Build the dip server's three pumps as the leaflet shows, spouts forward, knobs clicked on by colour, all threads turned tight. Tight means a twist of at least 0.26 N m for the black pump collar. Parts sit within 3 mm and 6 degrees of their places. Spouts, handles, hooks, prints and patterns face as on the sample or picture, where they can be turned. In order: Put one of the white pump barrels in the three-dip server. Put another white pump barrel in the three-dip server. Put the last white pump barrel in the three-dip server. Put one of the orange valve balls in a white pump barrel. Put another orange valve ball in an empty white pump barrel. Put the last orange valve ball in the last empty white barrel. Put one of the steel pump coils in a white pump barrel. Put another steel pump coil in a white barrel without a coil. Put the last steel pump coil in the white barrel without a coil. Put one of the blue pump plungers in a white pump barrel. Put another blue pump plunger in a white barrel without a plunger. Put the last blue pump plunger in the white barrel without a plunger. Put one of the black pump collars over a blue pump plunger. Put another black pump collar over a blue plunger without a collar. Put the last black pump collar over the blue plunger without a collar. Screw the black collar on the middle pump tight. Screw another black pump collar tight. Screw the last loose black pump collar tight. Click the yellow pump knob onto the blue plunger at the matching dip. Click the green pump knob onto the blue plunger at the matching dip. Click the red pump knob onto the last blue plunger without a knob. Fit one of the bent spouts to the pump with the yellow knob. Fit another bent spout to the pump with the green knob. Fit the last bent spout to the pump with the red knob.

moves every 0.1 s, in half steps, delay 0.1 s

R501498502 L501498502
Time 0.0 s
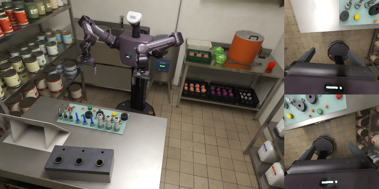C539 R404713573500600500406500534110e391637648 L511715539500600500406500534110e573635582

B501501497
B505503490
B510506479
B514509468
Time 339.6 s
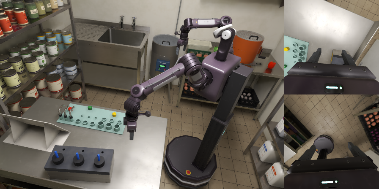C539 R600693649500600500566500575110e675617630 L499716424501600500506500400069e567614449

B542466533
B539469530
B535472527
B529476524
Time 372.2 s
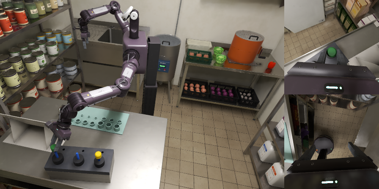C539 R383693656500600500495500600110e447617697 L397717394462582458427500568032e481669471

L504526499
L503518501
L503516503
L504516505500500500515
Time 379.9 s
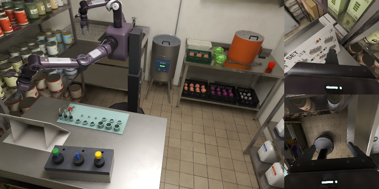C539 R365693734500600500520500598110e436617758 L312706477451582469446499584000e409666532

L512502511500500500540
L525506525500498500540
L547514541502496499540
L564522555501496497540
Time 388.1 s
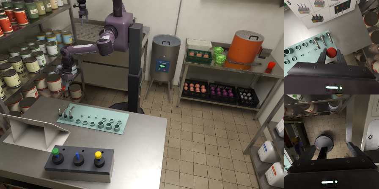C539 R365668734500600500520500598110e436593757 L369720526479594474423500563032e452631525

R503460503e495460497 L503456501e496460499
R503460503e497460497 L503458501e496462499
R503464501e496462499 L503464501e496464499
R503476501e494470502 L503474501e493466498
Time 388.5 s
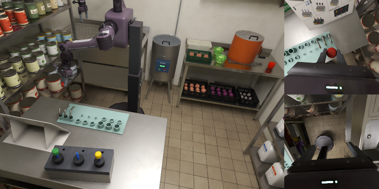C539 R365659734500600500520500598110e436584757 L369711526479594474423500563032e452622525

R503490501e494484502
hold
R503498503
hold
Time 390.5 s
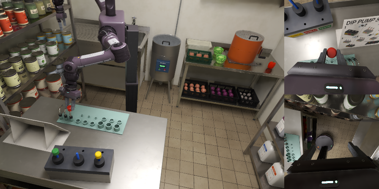C539 R338656658500600501491499600110e400580703 L400708460487594469408500539032e480617484

hold
hold
hold
hold
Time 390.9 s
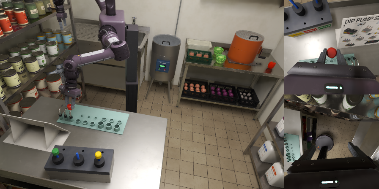C539 R338656661500600500491500600110e400579703 L400707462487594468408500539032e479618484

L503498501
hold
hold
L506498494500502500500
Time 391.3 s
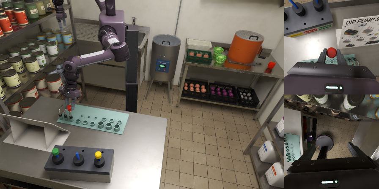C539 R338656659500600500491500600110e400579703 L400708461487594469408500539032e479617484

L511500477500506500500
L519504456500514500500
R504498499 L526506437500520500500
L533506420501524502500
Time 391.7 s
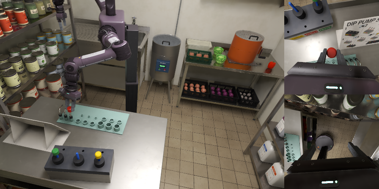C539 R338656660500600500491500600110e400579703 L402708456485594470410500544032e482616485

L536506410499526503500
L537506408498526501500
R501500504 L536506406500528500500
L535506407500528500500
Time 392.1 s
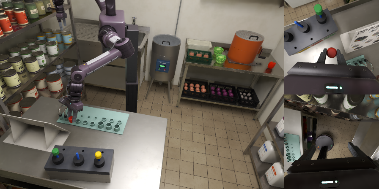C539 R338656659500600500491500600110e400579703 L410711437479594473420500560032e484614487

L536508406498528501500
L537506408498528501500
L537506408498528501500
L535506413498526501500
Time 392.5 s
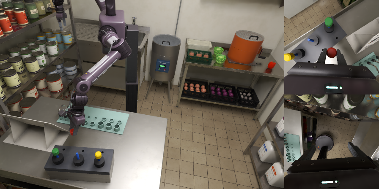C539 R338656659500600500491500600110e399579703 L417713415474594479435499576032e479615484

L533506420498522501500
L527508434498518501500
L522510451499514498500
L515510470497508499500
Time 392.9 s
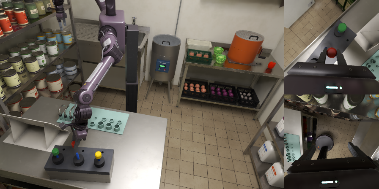C539 R338656659500600500491500600110e400579703 L424715398470594484450499587032e467621479

L508510487498504501500
L506504498
L505500503
hold
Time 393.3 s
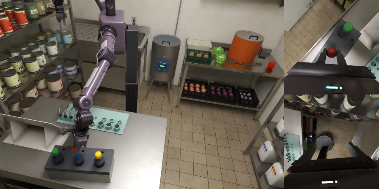C539 R338656659500600500491500600110e400580703 L426718393469594485454500589032e461626478

hold
hold
hold
L503498503
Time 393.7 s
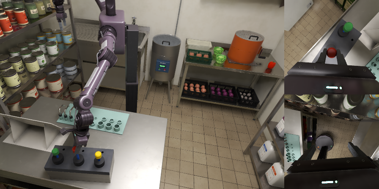C539 R338656659500600500491500600110e400579703 L426718393469594484454500589032e461626478

L503498503
hold
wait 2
L501514504
L503526501
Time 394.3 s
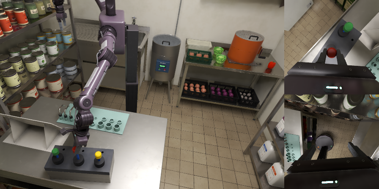C539 R338656659500600500491500600110e400579703 L426718393469594484454500589032e461626478

L501524502
L503516501498500501500
L503518503
L503518503500500500516
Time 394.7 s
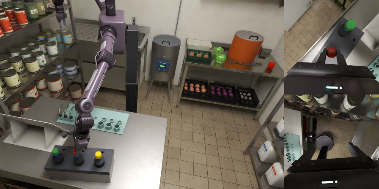C539 R338656659500600500491500600110e400579703 L426723393469594484454500589032e460628478

L501510504
hold
hold
L503500501
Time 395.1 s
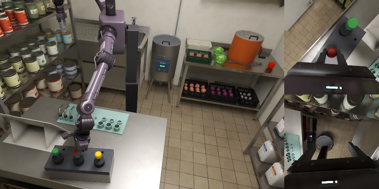C539 R338656660500600500491500600110e400579703 L426726393469594484454500589040e459629478

hold
L503494503
L501480504
L501468504
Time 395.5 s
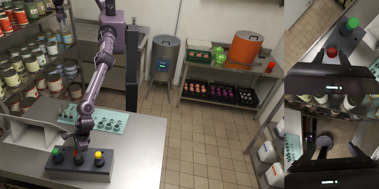C539 R338656659500600500491500600110e400579703 L426726393470594485454500589048e459629478

L496466501
L494470500
L494482502
hold
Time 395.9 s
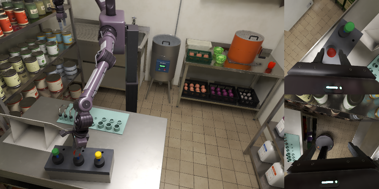C539 R338656660500600500491500600110e400579703 L425720392470594484454500589048e459628478

hold
L503498503500500500460
L503498503500500500460
L503498503498500501460
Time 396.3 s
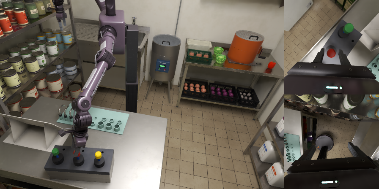C539 R338656659500600500491500600110e400579703 L424719392470594485454500589048e459628478

hold
L503496503500500500462
L501498504
hold
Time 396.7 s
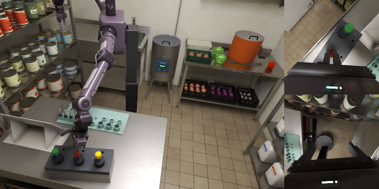C539 R338656660500600500491500600110e400579703 L425719392470594484454500589002e459628478

hold
hold
L503502503
L503506503
L501512504
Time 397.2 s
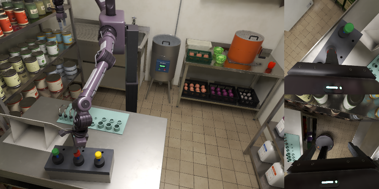C539 R338656659500600500491500600110e400579703 L425720392470594484454500589000e459628478

L501514504
L501524504
L501532502
L499538503
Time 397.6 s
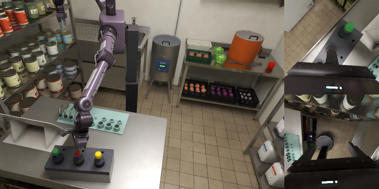C539 R338656661500600500491500600110e399579703 L425720392469593483454501589000e458629478

L497542503
L497546503
L497548503
hold
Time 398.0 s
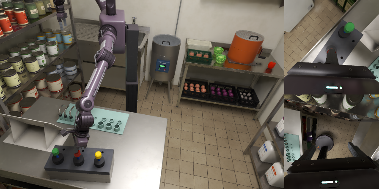C539 R338656662500600500491500600110e399579702 L425720392468593482454501589000e458629478

hold
hold
L497548503
L497546503
L497538503
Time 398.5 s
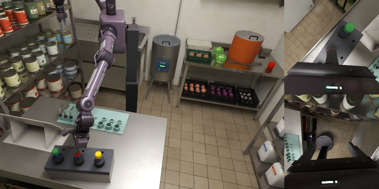C539 R338656661500600500491500600110e399579702 L425720392468593482454501589000e458630478

L497526503
L497514503
L499502503
L499490504
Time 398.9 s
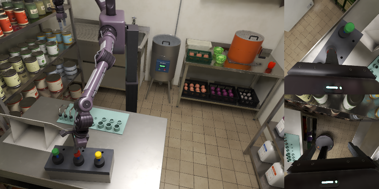C539 R338656660500600500491500600110e399579702 L425720392469594484454500589000e458629478

L501472504
L503442503
L504418507e498488501
L505410509e497482499
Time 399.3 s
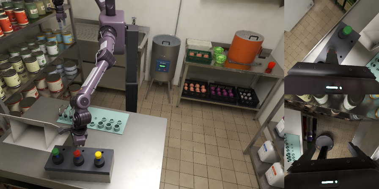C539 R338656659500600500491500600110e400579703 L424712391470594484454500589000e459627478

L504412507e494474500
L504424505
L499436504
L497454505
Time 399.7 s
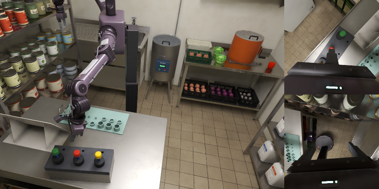C539 R338656660500600500491500600110e400579703 L425694392470594484454500589000e459621478

L500470506
L504484505
hold
hold
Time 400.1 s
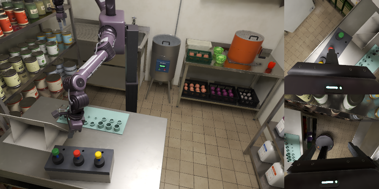C539 R338656660500600500491500600110e400579703 L425689392470594484454500589000e459616479

hold
L502500506
hold
L502500508500502500500
